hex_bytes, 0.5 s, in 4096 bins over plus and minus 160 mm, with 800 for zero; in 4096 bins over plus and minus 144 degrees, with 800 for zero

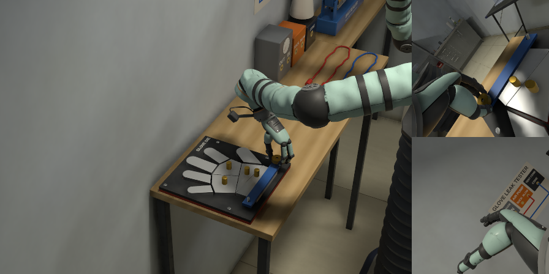R 293 614 1604, -90 -17 -41, -42 5 91, 81, tips 13 -10 103, 18 89 104, 3 89 105. L 165 1048 1289, 0 100 1, -73 0 68, 21, tips 13 -22 105, 20 -55 105, 5 -56 106. Base. Camera 1096, -1 60 80, 100 2 0

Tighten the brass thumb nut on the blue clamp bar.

8018027FB8008008000008008008008008008008008008007FA7FD8097FB804B66EEA7F67F37F9800800800800800800800800800
